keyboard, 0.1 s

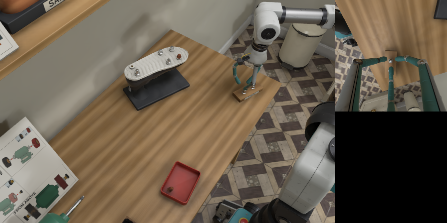R 339 987 855, -4 100 0, -8 0 100, 29, tips 0 -21 199, 18 10 199, -18 11 199. Base. Camera 1071, 2 81 58, 100 -3 0

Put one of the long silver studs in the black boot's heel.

> d1 f6 w1 x1
